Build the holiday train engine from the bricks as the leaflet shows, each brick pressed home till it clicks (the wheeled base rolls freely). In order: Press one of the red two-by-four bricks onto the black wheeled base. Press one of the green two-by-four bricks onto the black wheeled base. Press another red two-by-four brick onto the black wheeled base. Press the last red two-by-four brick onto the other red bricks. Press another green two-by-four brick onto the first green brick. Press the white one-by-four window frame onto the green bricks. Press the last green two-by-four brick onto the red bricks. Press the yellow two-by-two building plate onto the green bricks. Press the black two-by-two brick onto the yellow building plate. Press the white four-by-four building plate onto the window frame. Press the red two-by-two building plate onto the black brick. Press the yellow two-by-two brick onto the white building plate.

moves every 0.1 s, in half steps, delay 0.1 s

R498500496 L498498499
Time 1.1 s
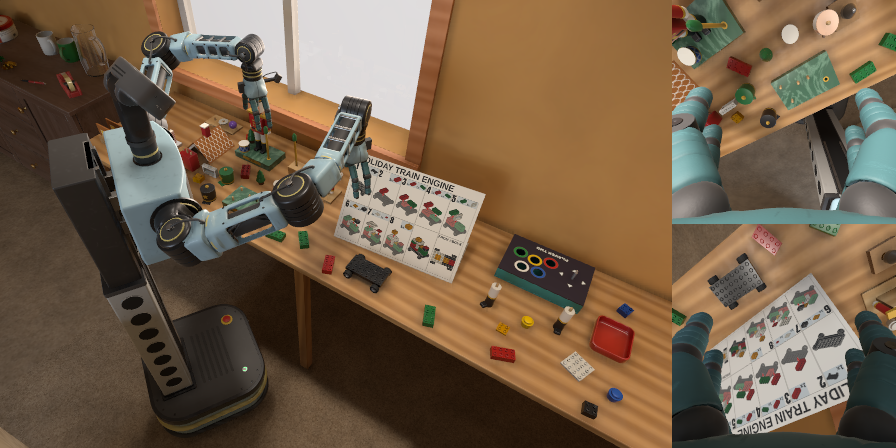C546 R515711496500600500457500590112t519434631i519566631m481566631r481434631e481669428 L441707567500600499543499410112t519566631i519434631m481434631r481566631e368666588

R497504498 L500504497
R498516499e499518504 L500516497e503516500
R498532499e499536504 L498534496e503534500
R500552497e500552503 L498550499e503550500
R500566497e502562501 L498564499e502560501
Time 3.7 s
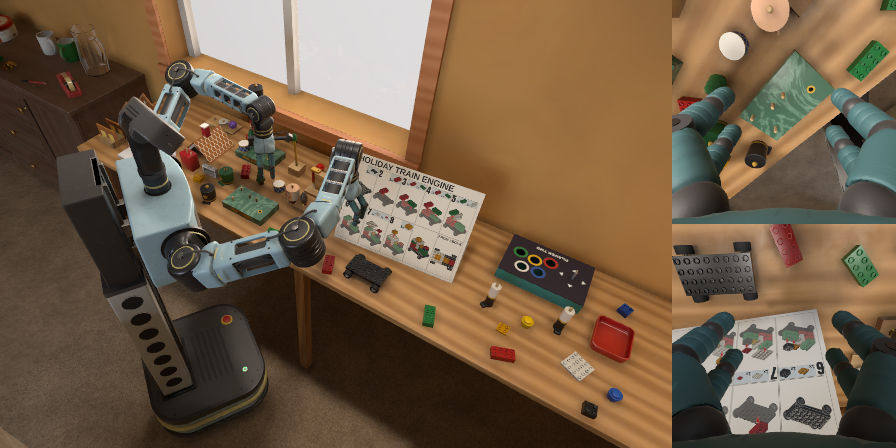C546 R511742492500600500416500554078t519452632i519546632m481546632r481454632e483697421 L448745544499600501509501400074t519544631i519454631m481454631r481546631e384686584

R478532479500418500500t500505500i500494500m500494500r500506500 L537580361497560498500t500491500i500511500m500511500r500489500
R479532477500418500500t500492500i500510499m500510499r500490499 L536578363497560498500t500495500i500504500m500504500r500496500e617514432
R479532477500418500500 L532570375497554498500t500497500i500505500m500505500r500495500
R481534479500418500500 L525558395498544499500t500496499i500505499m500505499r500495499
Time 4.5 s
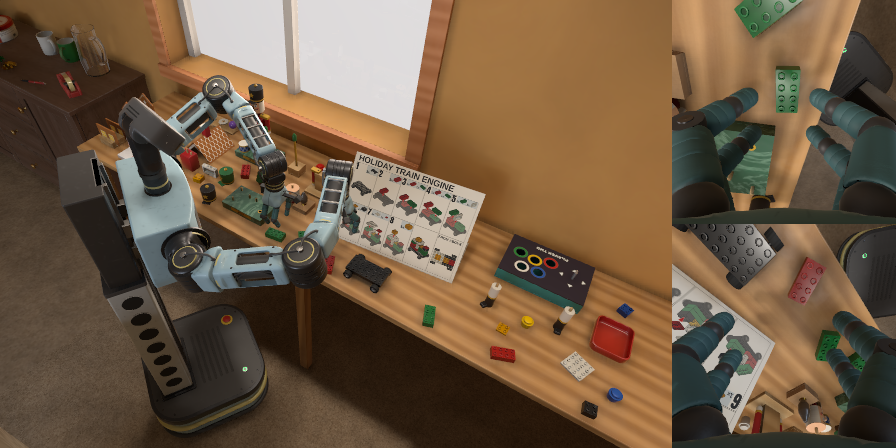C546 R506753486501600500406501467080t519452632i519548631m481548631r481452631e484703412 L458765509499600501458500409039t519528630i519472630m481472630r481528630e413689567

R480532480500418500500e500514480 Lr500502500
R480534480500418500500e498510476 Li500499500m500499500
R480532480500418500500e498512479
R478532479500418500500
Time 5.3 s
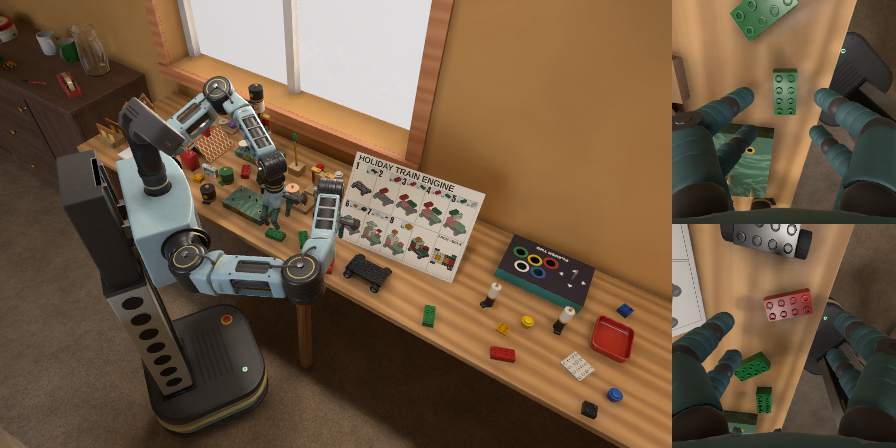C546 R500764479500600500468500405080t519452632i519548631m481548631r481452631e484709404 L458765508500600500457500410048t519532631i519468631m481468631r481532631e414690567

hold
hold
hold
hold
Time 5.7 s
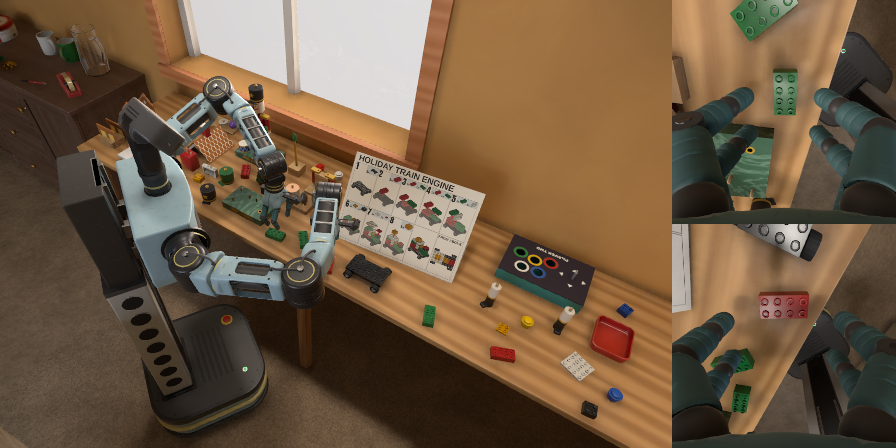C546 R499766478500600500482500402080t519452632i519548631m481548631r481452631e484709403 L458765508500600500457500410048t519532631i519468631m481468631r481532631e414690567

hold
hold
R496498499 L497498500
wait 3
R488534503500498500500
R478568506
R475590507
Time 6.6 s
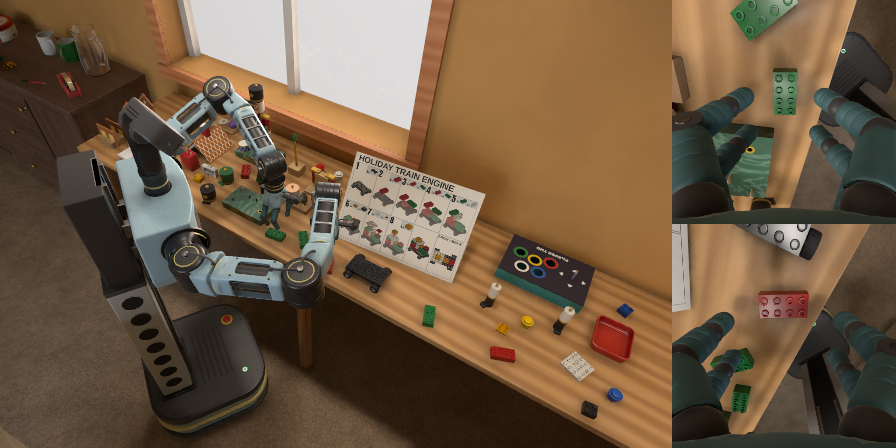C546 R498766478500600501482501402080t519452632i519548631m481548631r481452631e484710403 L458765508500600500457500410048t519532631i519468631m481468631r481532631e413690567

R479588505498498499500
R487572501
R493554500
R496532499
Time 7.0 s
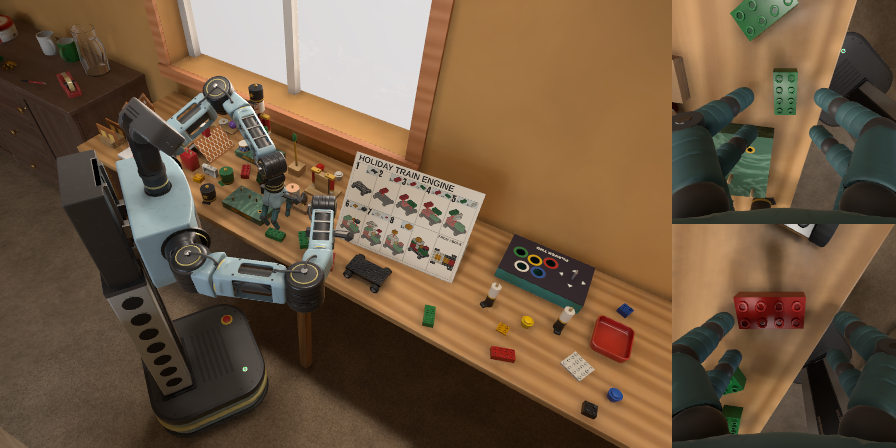C546 R495780479500600500483500402080t519452632i519548631m481548631r481452631e485715404 L458765508500600500457500410048t519532631i519468631m481468631r481532631e413690567

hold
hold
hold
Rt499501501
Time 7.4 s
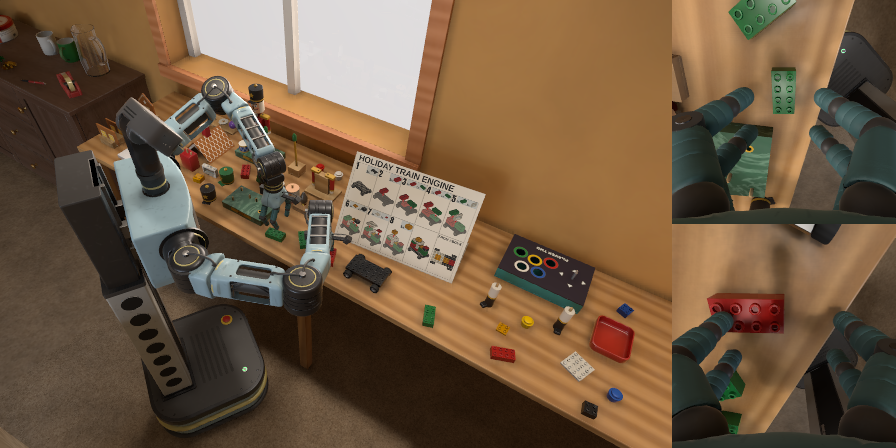C546 R495782479503600503483504402080t519451631i519548631m481548631r481452631e484716403 L457765508500600500457500410048t519532631i519468631m481468631r481532631e414690567

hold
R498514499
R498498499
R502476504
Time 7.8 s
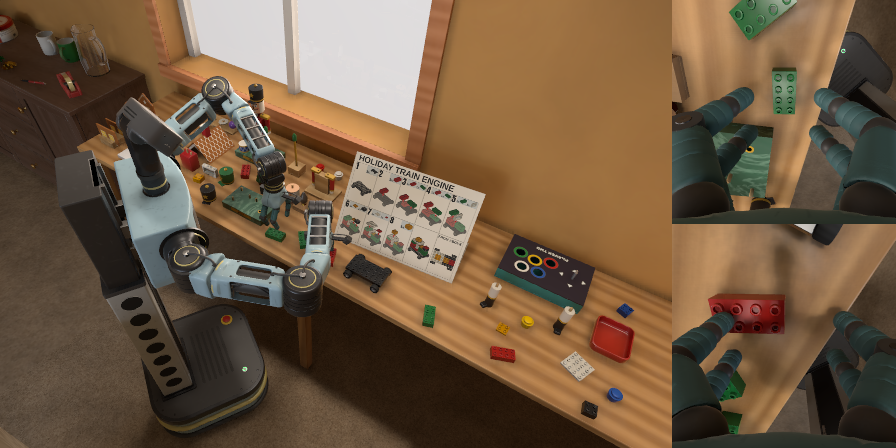C546 R495782479503600504483504402080t519452630i519548631m481548631r481452631e484716402 L457765508500600500457500410048t519532631i519468631m481468631r481532631e414690567

R507446515492500507500t499501501e504470528
R514428528495502504500e506466536
R520430540e506466546
R520450540499502502500t500499500e506478546
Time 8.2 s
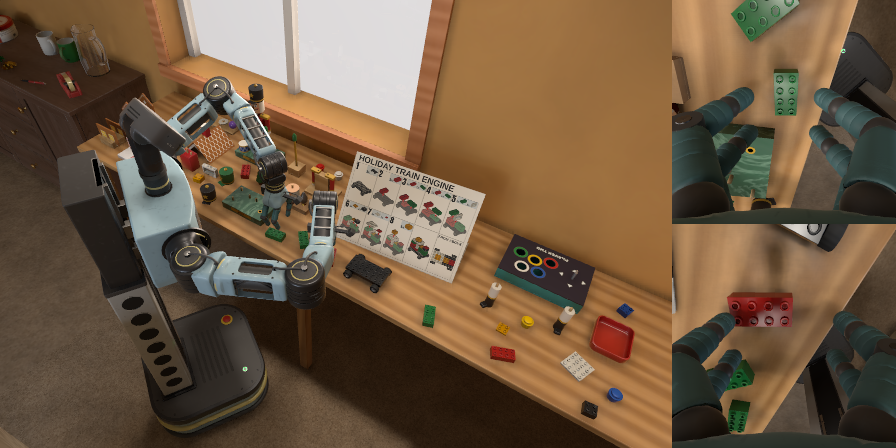C546 R497774482500600501482501402079t518453632i519548631m481548631r481452631e485713405 L458765508500600500457500410048t519532631i519468631m481468631r481532631e413690567

R516472529e504488532
Re503500517
hold
hold
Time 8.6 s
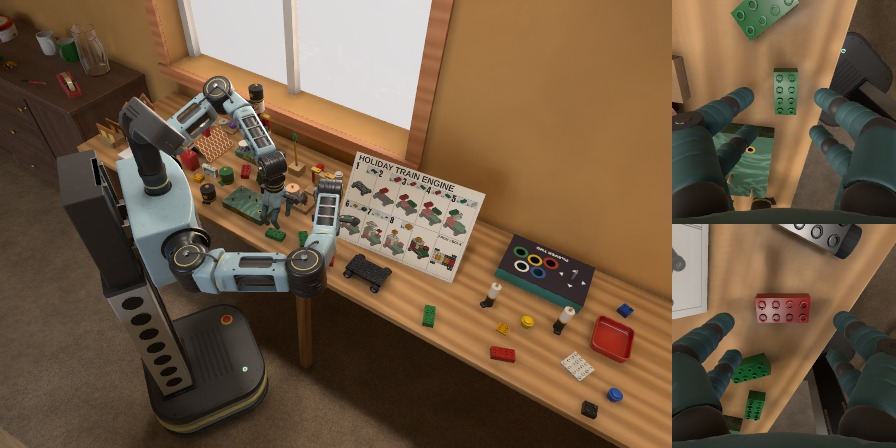C546 R500770486500600500481500402080t518452632i519548631m481548631r481452631e485710411 L458765508500600500457500410048t519532631i519468631m481468631r481532631e413689567

hold
R485526504
R475552507
R475570507
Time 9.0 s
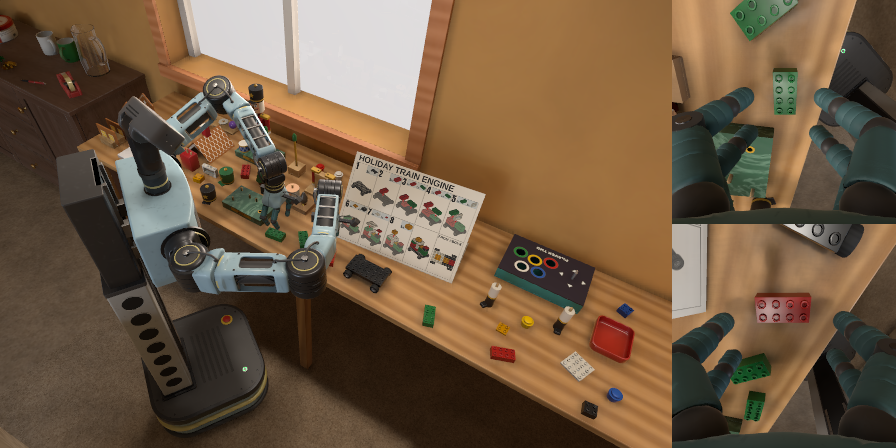C546 R499771486500600500482500402080t518452632i519548631m481548631r481452631e486711411 L458765508500600500457500410048t519532631i519468631m481468631r481532631e414689567

R482570504501500498500
R492558501
R496542499
R498526499
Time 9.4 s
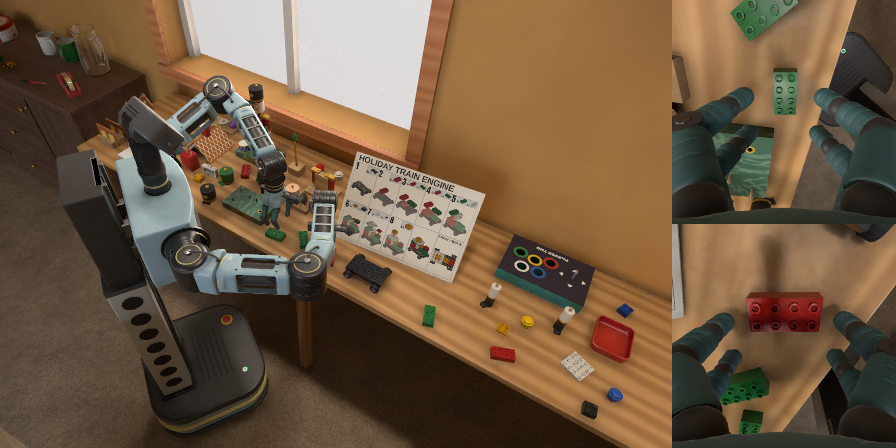C546 R496782487500600500482500402080t518452632i519548631m481548631r481452631e486715412 L458765508500600500457500410048t519532631i519468631m481468631r481532631e414689567

hold
hold
R497500500
hold
hold
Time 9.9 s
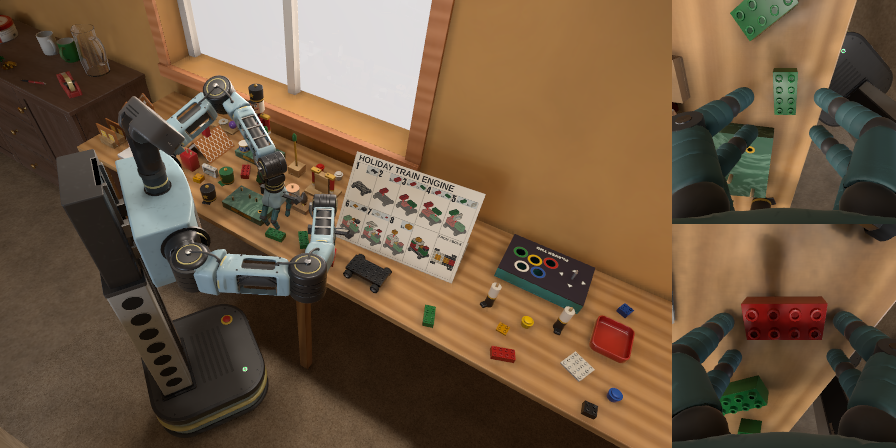C546 R496785487500600501482501402080t518452632i519548631m481548631r481452631e486717412 L458765508500600500457500410048t519532631i519468631m481468631r481532631e414689567

Rt501511500i500488500m500488500r500512500
hold
Rt500510499i500488500m500488500r500512500
Rt500511500i500488500m500488500r500512500
Rt500499500i500501500m500488500r500512500
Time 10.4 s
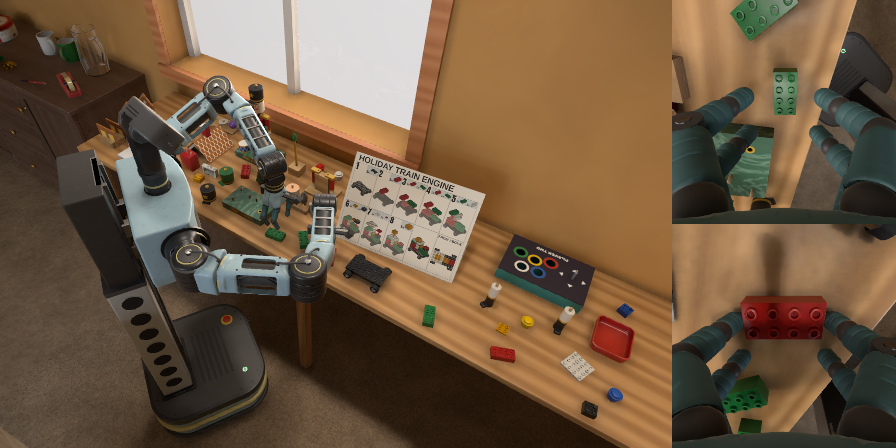C546 R496785487500600501482501402062t519461632i519539631m481539631r481461631e486717412 L458765508500600500457500410048t519532631i519468631m481468631r481532631e414689567

Ri500501500m500488500r500512500
Rt500513498i500480497m500484496r500516496
Rt500528493i500460488m500469487r500531487
Rt500537487i500448476m500460476r500540476
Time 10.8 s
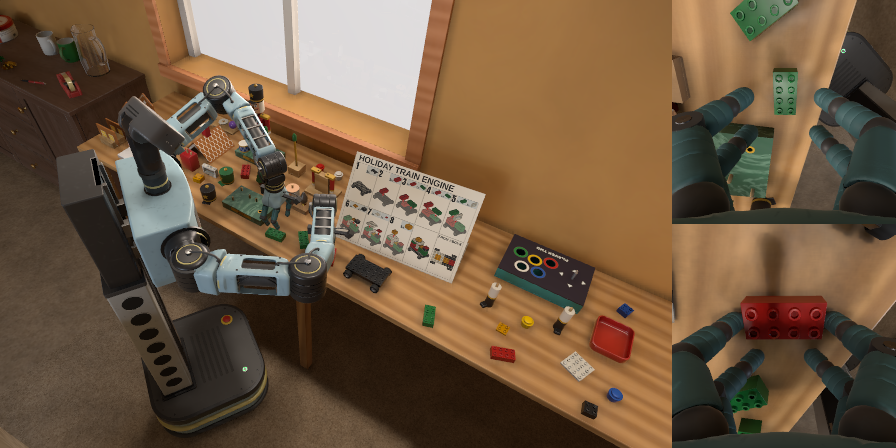C546 R496785487500600501482501402062t519461632i519539631m481526631r481474631e486717412 L458765508500600500457500410048t519532631i519468631m481468631r481532631e414689567

Ri500448476m500469481r500531481
R498488499t500538486i500444472m500479487r500521487
R498470499500504500500
R514446491500514500500
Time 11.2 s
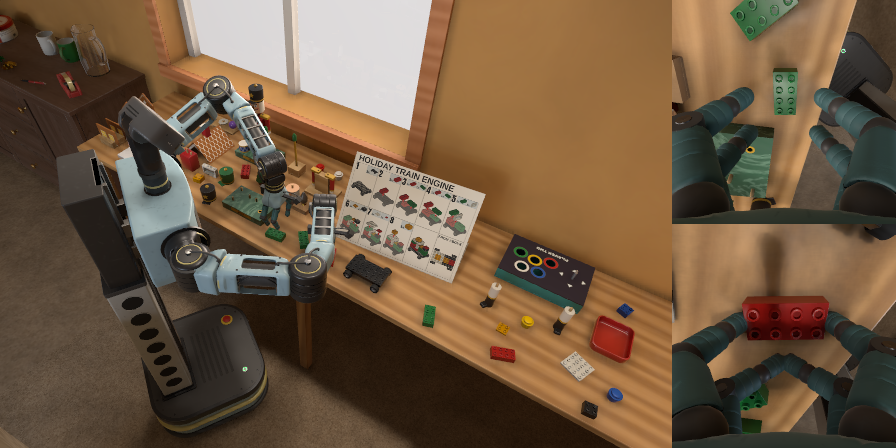C546 R496784487500600501482501402056t519465630i519538631m481505623r481495623e486717412 L458765508500600500457500410048t519532631i519468631m481468631r481532631e414689567

R544424478500528500500
R578424461500540500500
R609440446500548500500
R619462439500550500500
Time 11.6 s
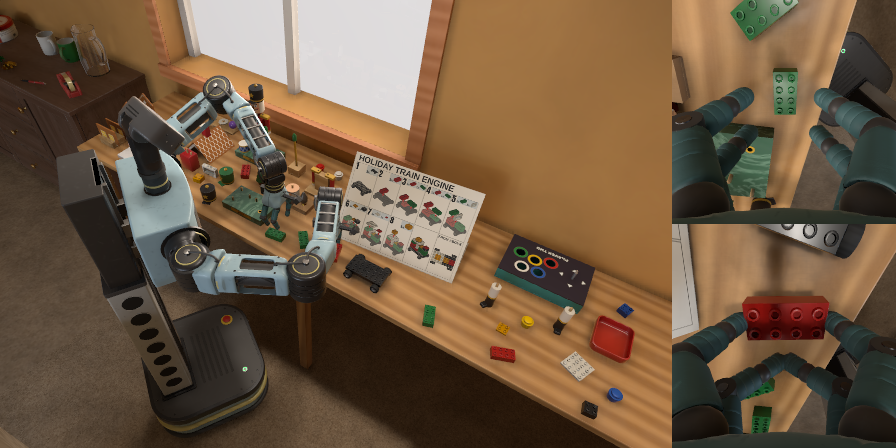C546 R502774485500600501470501405056t519465630i519538631m481505624r481495624e485713409 L458765508500600500457500410048t519532631i519468631m481468631r481532631e414689567

R615478441498546499500
R587488452498534499500
R551494471
hold
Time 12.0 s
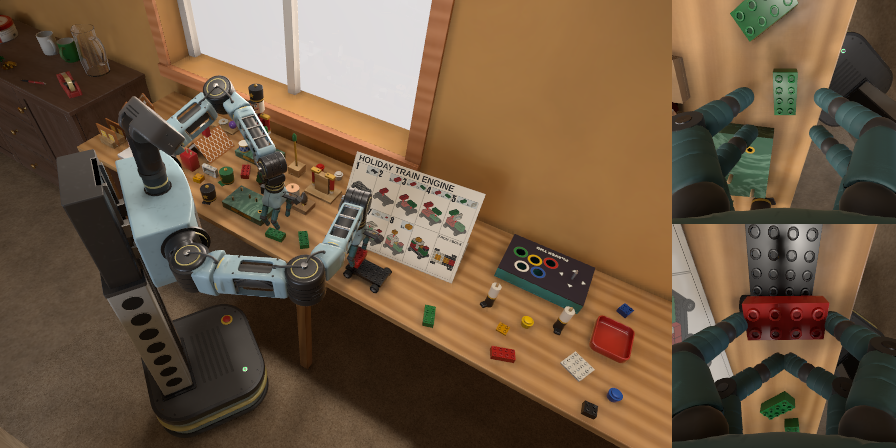C546 R520770475500600501447500415056t519465630i519538631m481505624r481495624e485712407 L458765508500600500457500410048t519532631i519468631m481468631r481532631e414689567

R505498496500504497500
hold
hold
hold
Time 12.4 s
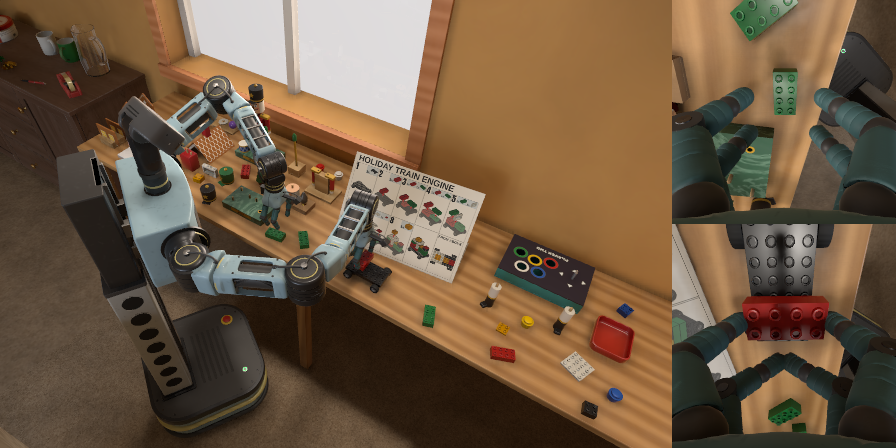C546 R523769474501600500443501418056t519465630i519538631m481505624r481495624e485712407 L458765508500600500457500410048t519532631i519468631m481468631r481532631e414689567

R499508504499498502500
R500516507496498502500
R500524507
R501528506e503504517
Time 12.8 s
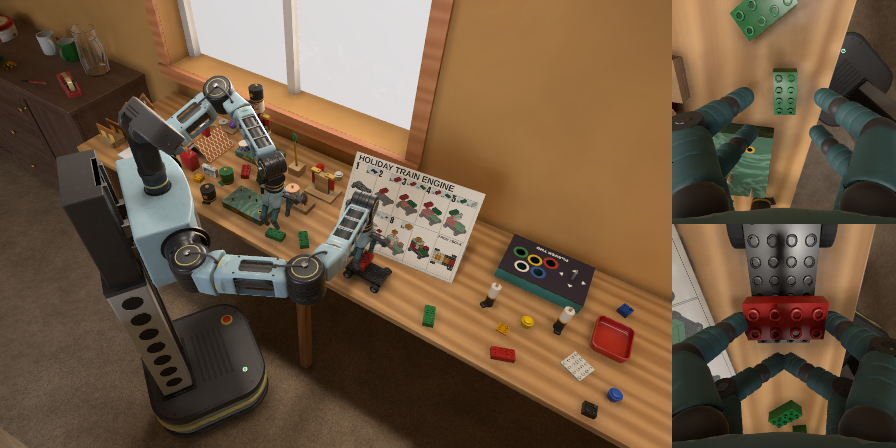C546 R523771474500600499444499417056t519465630i519538631m481505624r481495624e485713408 L458765508500600500457500410048t519532631i519468631m481468631r481532631e414689567

R500524503499500502500
R499518502
hold
hold
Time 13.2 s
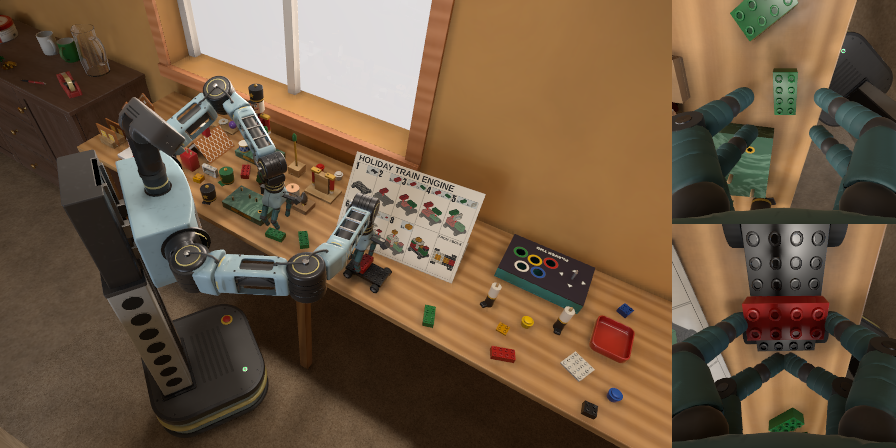C546 R524775475499600498444498417056t519465630i519538631m481505624r481495624e485713410 L458765508500600500457500410048t519532631i519468631m481468631r481532631e413689567

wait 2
R496500499
R496500499500498497500
R496502499
R498504499
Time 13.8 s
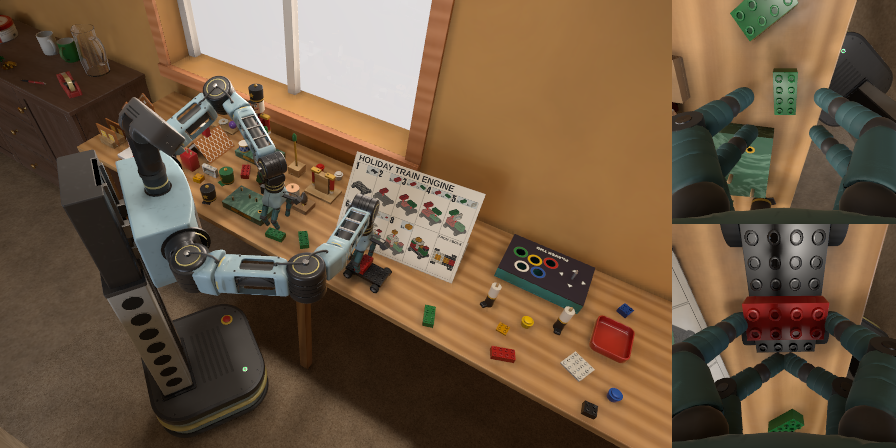C546 R524775475499600498444498417056t519465630i519538631m481505624r481495624e485713409 L458765508500600500457500410048t519532631i519468631m481468631r481532631e413690567

R498512499500500500500
R497520500
R497528500
R497534500
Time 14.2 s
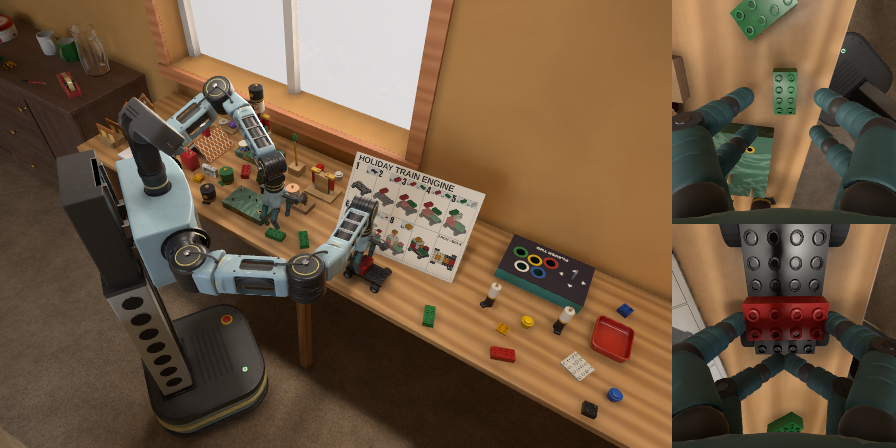C546 R524776475500600498444499417056t519465630i519538631m481505624r481495624e485714409 L458765508500600500457500410048t519532631i519468631m481468631r481532631e413689567

R498534499
hold
R500520497
R500512497
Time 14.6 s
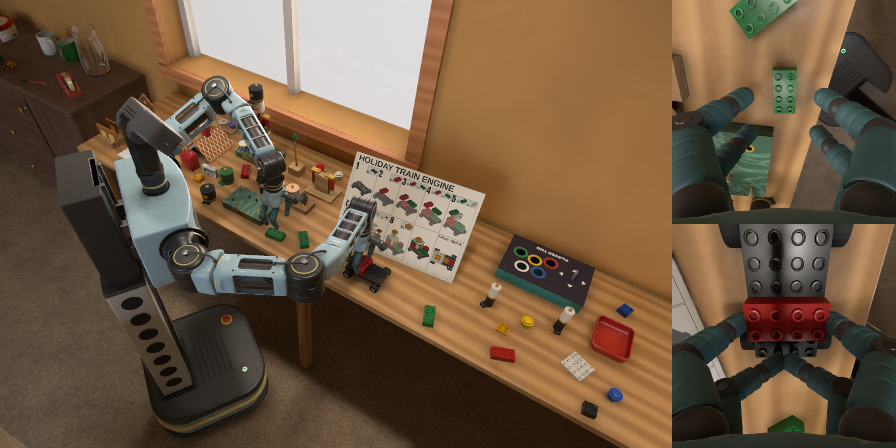C546 R523777475501600498444499417056t519466630i519538631m481505624r481495624e486714410 L457765508500600500457500410048t519532631i519468631m481468631r481532631e414690567

R501510496
hold
hold
hold
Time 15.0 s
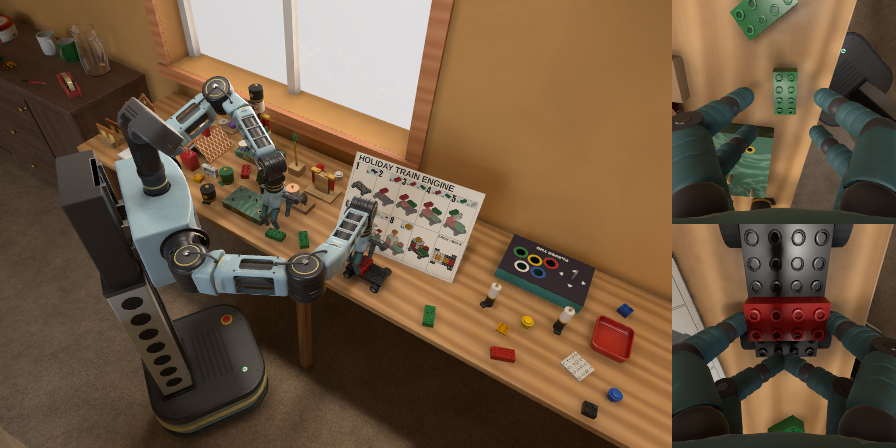C546 R524777475501600498444498417056t519466630i519539631m481505624r481495624e486714410 L458765508500600500457500410048t519532631i519468631m481468631r481532631e414690567

R497506498t500529492i500454484m500484490r500516490 L488534503
R497500498t500510499i500483498m500494497r500506497 L480570507
R497498498t500499500i500501500m500501500r500499500 L478592506
R496494499t500497500i500503500m500503500r500497500 L482590504498498499500e514532501
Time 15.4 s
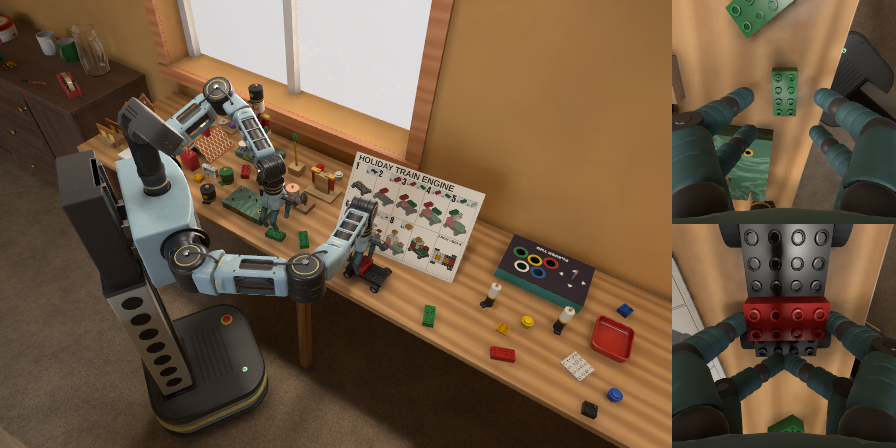C546 R524777475500600498444498417057t519466630i519539631m481505624r481495624e486714410 L456770509500600500457500410048t519532631i519468631m481468631r481532631e414691568

R496482499t500496500i500505500m500505500r500495500 L489572502
R496462499t500484501i500516500m500531506r500469506 L493554500
R497432500t500483500i500516499m500534506r500466506 L494532501
R497408500t500490500i500508500m500532505r500468505
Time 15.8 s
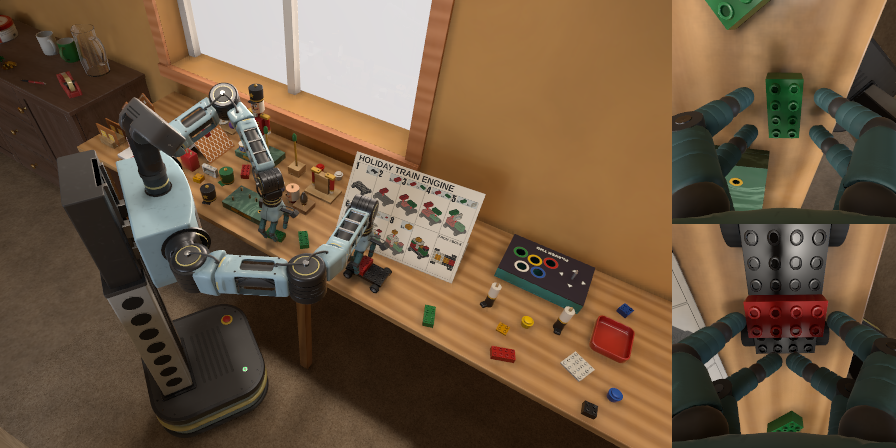C546 R524775475500600498444498417070t519459631i519545631m481513626r481487626e485714409 L455782509500600500458500409048t519532631i519468631m481468631r481532631e416696568

R497400500t500501500i500498500 L497506500
R497408500i500493500m500510500r500490500
R497436500m500505500r500495500
Ri500496500m500503500r500497500
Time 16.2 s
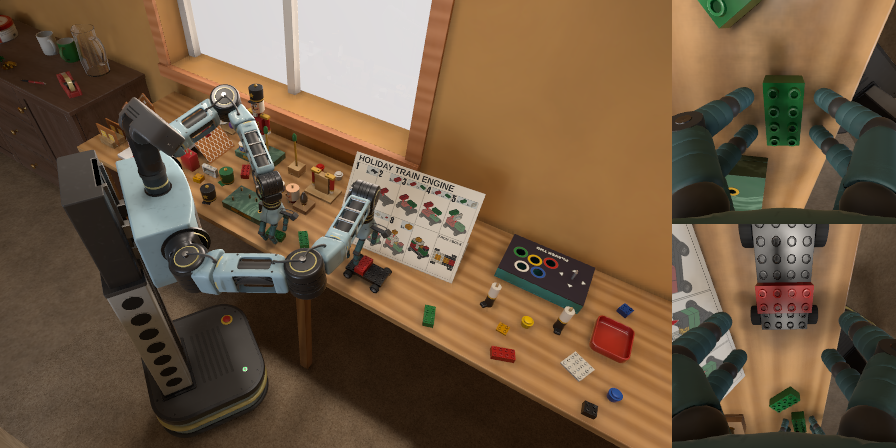C546 R523760475500600499444499417084t519451631i519551631m481544631r481456631e485708409 L454785509500600500458500409048t519532631i519468631m481468631r481532631e417697568

R498486499t500501500
hold
hold
hold
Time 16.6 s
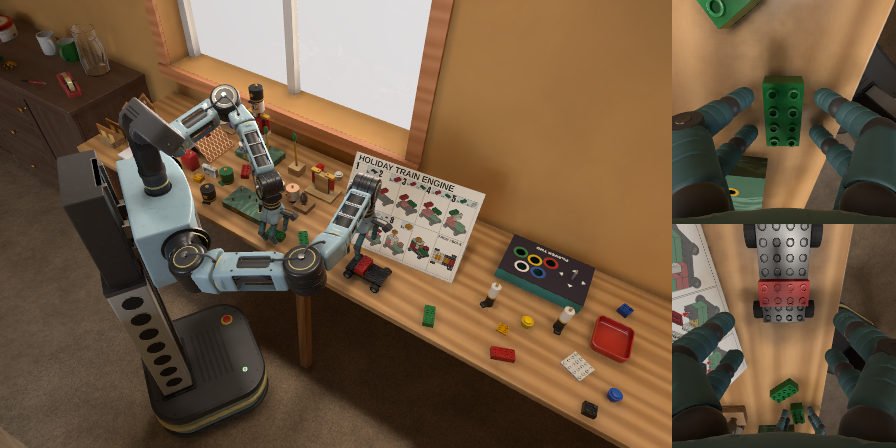C546 R524756475500600498445498417079t519453631i519548631m481546631r481454631e485707409 L454785509500600500458500409048t519532631i519468631m481468631r481532631e417697568

Lt500488500i500512500m500512500r500488500
hold
Lt500488500i500512500m500512500r500488500
Lt500497499i500506499m500506499r500495499
Lt500485495i500523491m500523491r500478492
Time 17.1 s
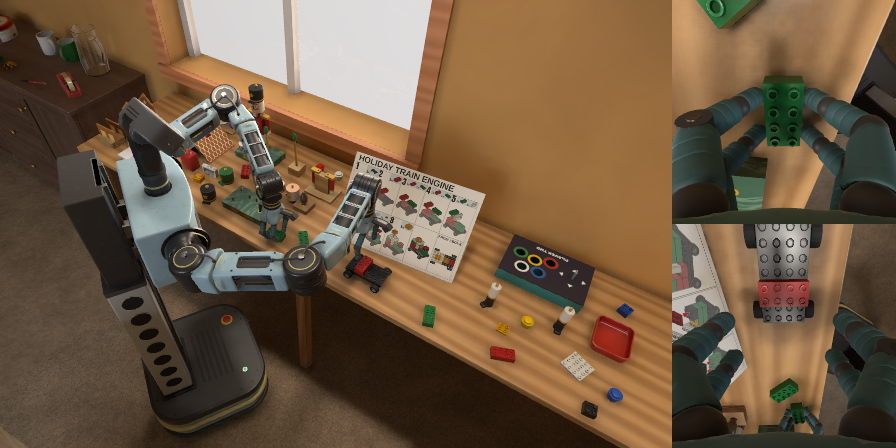C546 R524756475500600498444498417079t519453631i519548631m481546631r481454631e485707409 L454785509500600500458500409029t519522631i519477632m481477632r481522631e417697568

Lt500474487i500539478m500539478r500462479
Lt500468483i500546469m500545469r500455470
Lm500544470
R497484500 L500488500501502498500t500470484r500457471
R497456500 L500470500501504498500
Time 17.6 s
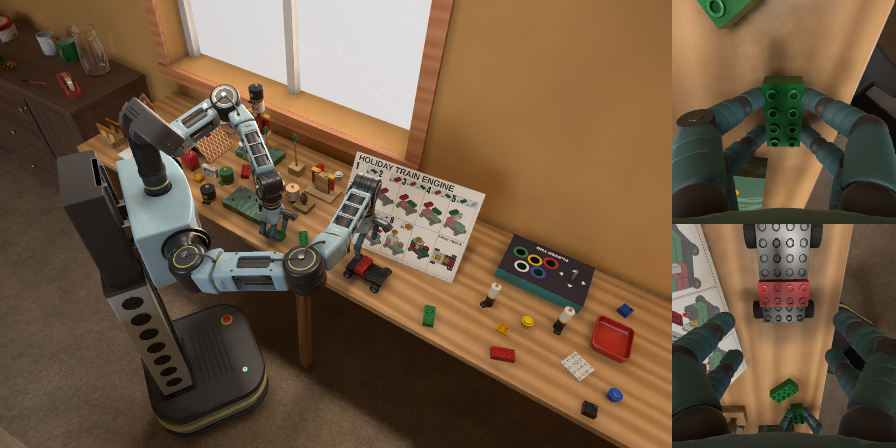C546 R524756475500600498444498417079t519453631i519548631m481546631r481454631e485707409 L454785509500600500458500409024t519519630i519479631m481479631r481520631e417697568

R497444500 L515442493500514500500
R497456500 L539418484500528500500
R497476500 L571404471499542502500
L598400461500552500500
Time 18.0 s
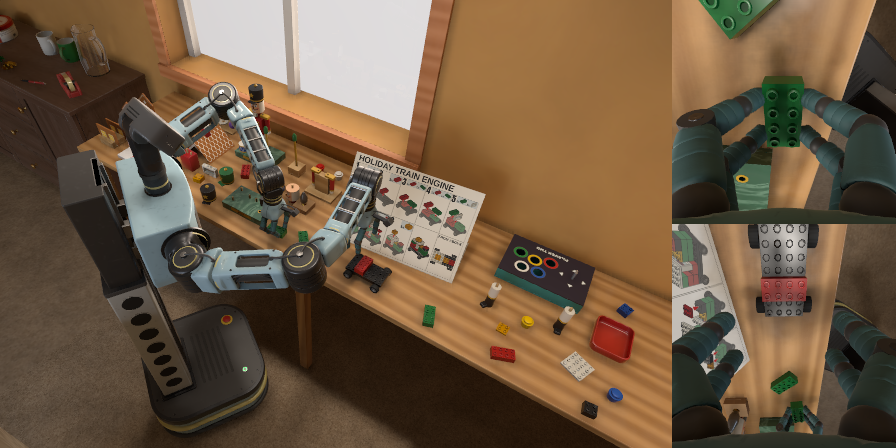C546 R523750475500600498444499417079t519453631i519548631m481546631r481454631e484704410 L457777509501600500452500412024t519519630i519479631m481479631r481520631e416694567

L606408457499552502500
L598420458500548500500
L572442466500536500500
L541466481
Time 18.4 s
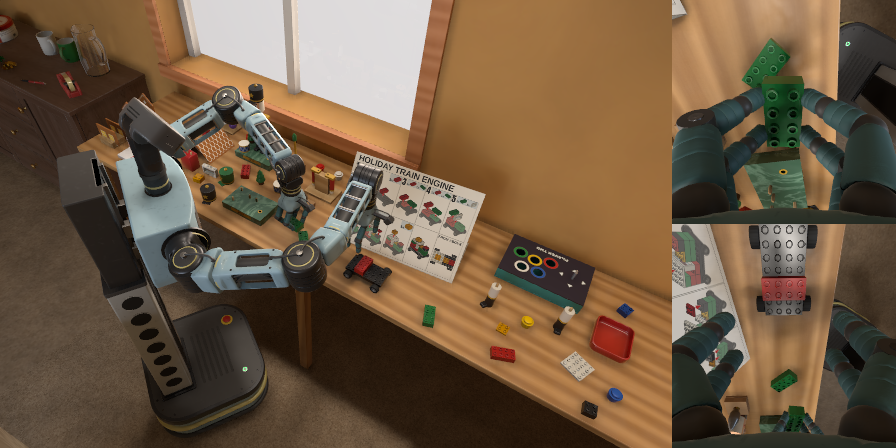C546 R524749475500600498444498417079t519453631i519548631m481546631r481454631e484704410 L473762502499600500430499429024t519519630i519479631m481479631r481520631e422693558

hold
L504494498
hold
hold
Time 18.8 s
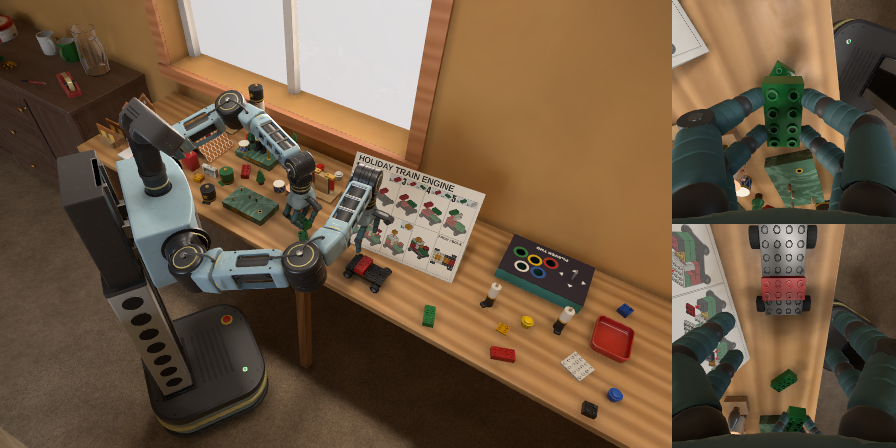C546 R524749475500600498444498417079t519453631i519548631m481546631r481454631e484704410 L478758500499600500423499436024t519519630i519479631m481479631r481520631e424694553

hold
B501495502
B504487506
B507477510
B510468513
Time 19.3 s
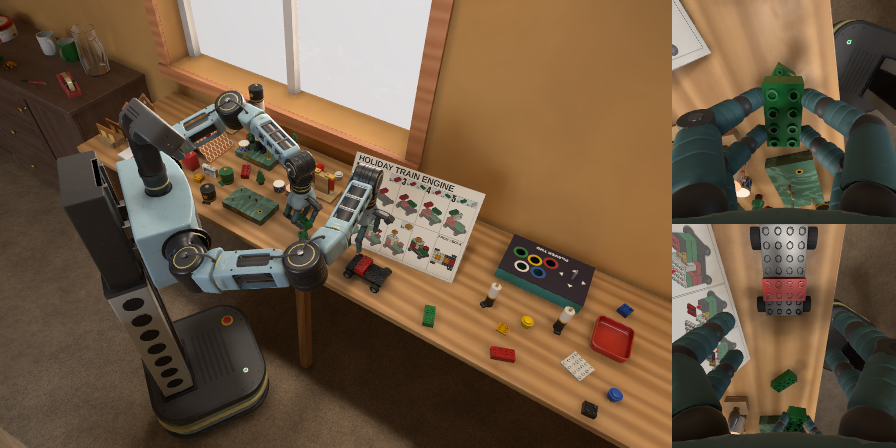C546 R524748474500600498445498416079t519453631i519548631m481546631r481454631e486704409 L479758499500600499424500435024t519519630i519479631m481479631r481520631e425694552

B512459516
B515452520
B517446523
B518442525
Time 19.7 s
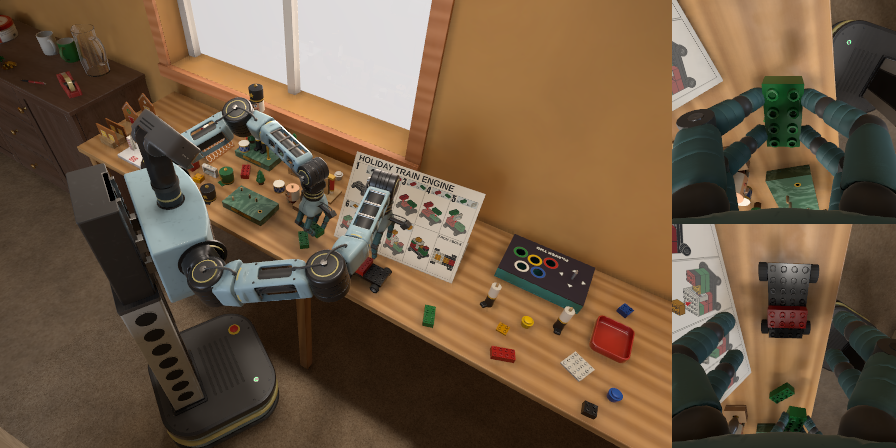C546 R536749468500600498449498414079t519453631i519548631m481546631r481454631e501704402 L490758491500600500427500431024t519519630i519479631m481479631r481520631e433694542

B519438526
B520436527
B520436527
B520437527
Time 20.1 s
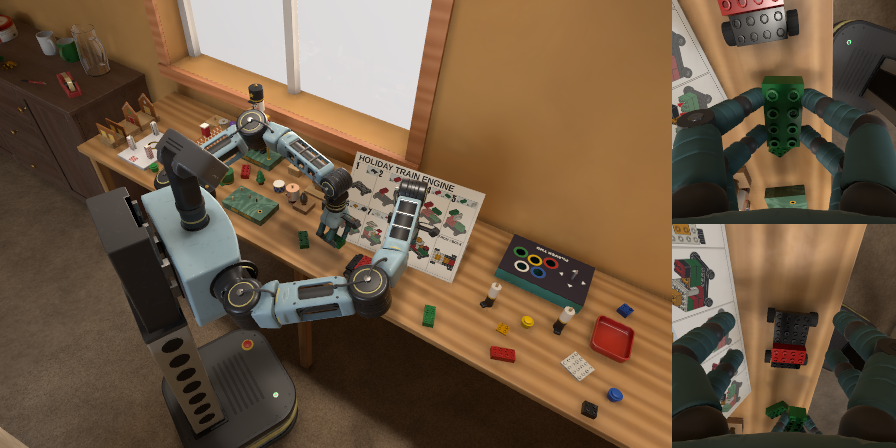C546 R554749461500600498456498410079t519453631i519548631m481546631r481454631e524704392 L506758480500600500433500426024t519519630i519479631m481479631r481520631e446694526

B519439526
B518442524
B516448522
B514454519
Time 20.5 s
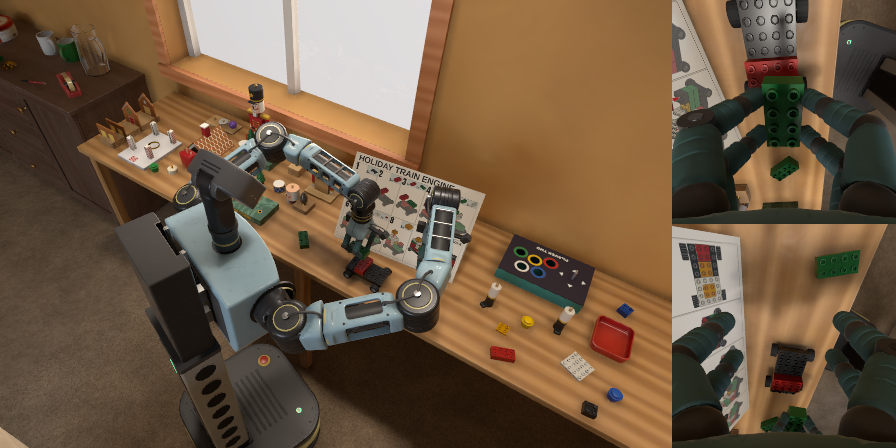C546 R574749455500600498463498407079t519453631i519548631m481546631r481454631e548704384 L524758470500600500439500421024t519519630i519479631m481479631r481520631e460694511

B512461516
B509469513
B506479509
R494498501 B504489505
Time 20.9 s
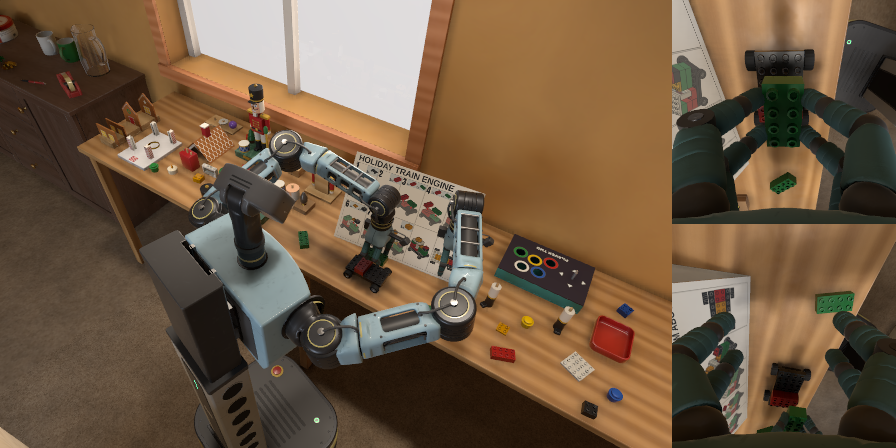C546 R586749451500600498468498405079t519453631i519548631m481546631r481454631e565704379 L536758464500600500443500418024t519519630i519479631m481479631r481520631e470693502

hold
hold
Lt500471485
hold
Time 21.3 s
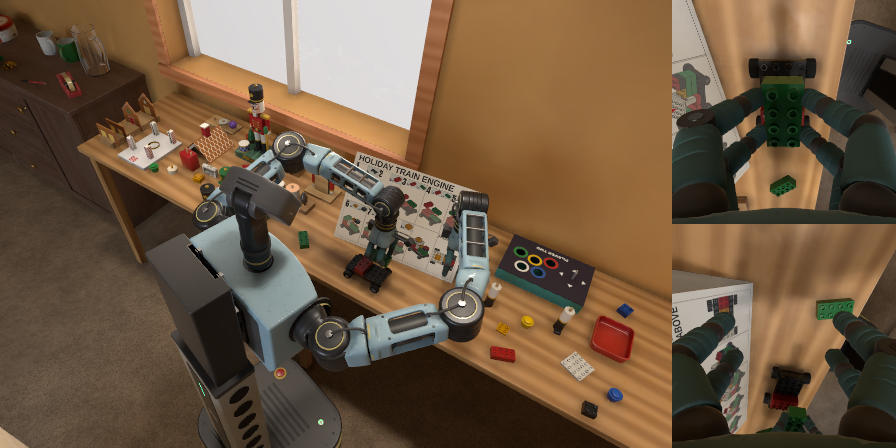C546 R588749452500600498469498405079t519453631i519548631m481546631r481454631e567704379 L538758464500600500443500418024t519519630i519479631m481479631r481520631e471693501

hold
hold
hold
hold
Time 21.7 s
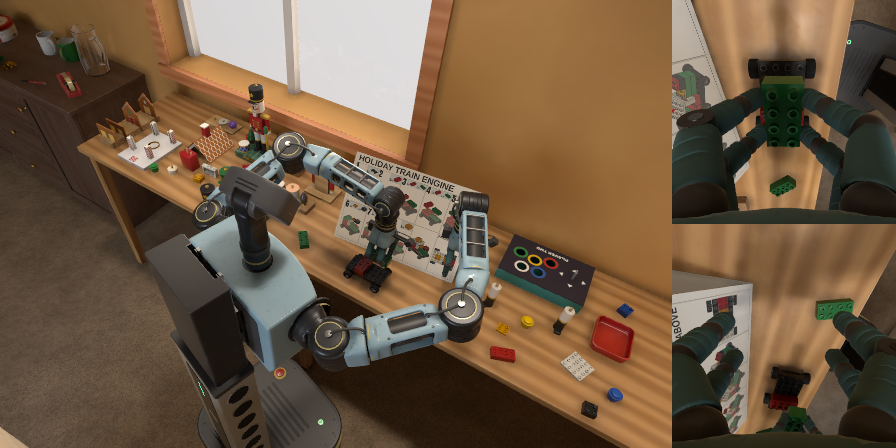C546 R588749451500600498469498405079t519453631i519548631m481546631r481454631e567704379 L538758463500600500443500418024t519519630i519479631m481479631r481520631e472694501

R513508475500520500500t500499500i500501500m500502500r500498500 L497518500
R532520446500542500500 L499538502
R548530424500562500500 L499552502503500500500
R557534413501572498500 L500552503
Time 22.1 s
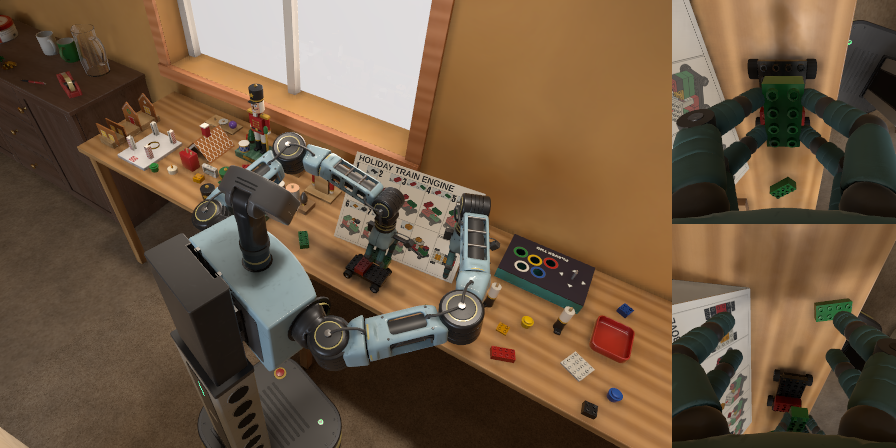C546 R590750448500600498461498408080t519452631i519548631m481547631r481453631e568705376 L538761464500600500443500418024t519519630i519479631m481479631r481520631e472695501

R558536408501576498500 L499538502
R559536407501576498500
R558536408500576500500
R559536407500576500500
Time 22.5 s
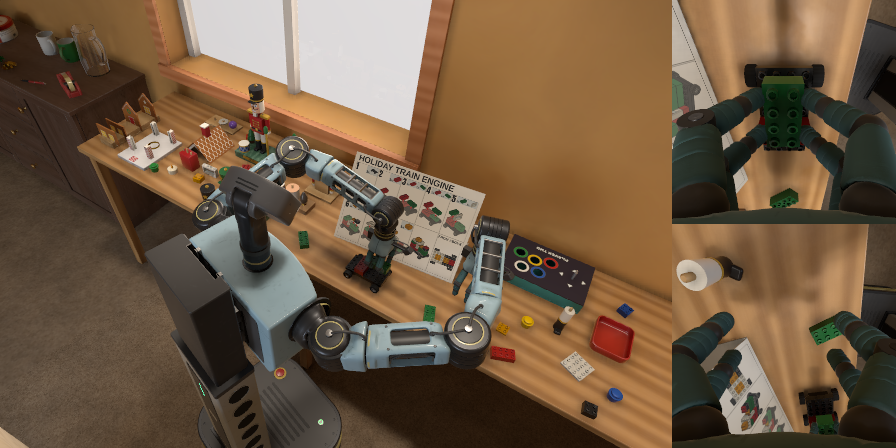C546 R598755436500600499431499427080t519452631i519548631m481548631r481452631e569708364 L538767464500600501443501418024t519519630i519479631m481479631r481520631e473697501

R559538407500576500500
R559538407500578497500 L497500500
R559536407500578497500
R558536408500576497500
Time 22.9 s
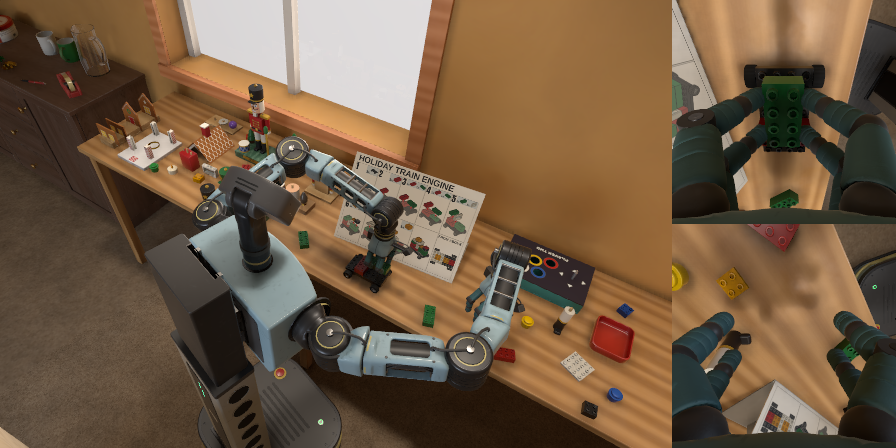C546 R610762419499600500405499468080t519452631i519548631m481548631r481452631e568711355 L538768464500600501443501418024t519519630i519479631m481479631r481520631e473698501

R554534413498570499500
R548528424498562499500
R532518446498544499500
R516510472
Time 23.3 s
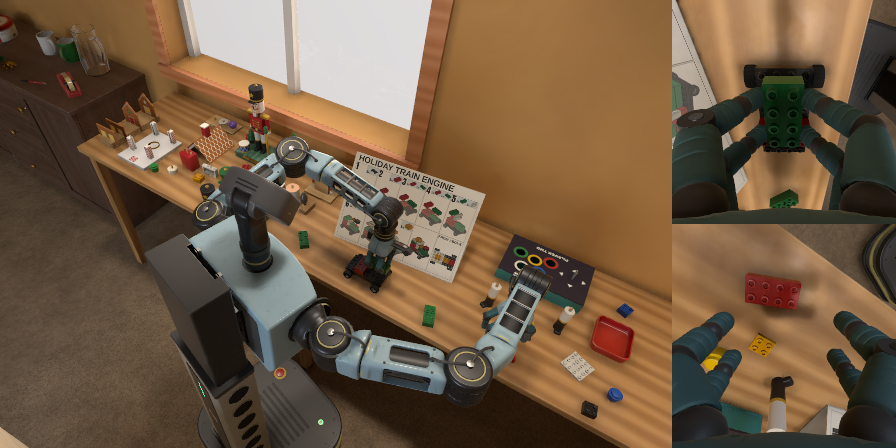C546 R619768405500600500400500507080t519452631i519548631m481548631r481452631e566713349 L538768464500600501443501418024t519519630i519479631m481479631r481520631e473698501

hold
hold
R498498499
hold
